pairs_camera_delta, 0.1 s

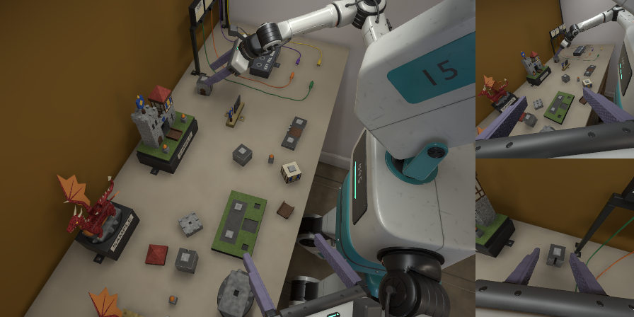R -89 -289 1109, -70 25 68, 20 -83 51, 68. L 84 167 577, -30 -44 84, 95 -18 25, 128. Base. Camera 1715, 0 -54 -84

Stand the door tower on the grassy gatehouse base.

R: position x=-17 y=-4 z=+12 rotation rx=-0.9 ry=+2.5 rz=+2.6 | L: position x=+0 y=+0 z=+0 rotation rx=+0.0 ry=+0.1 rz=+0.1
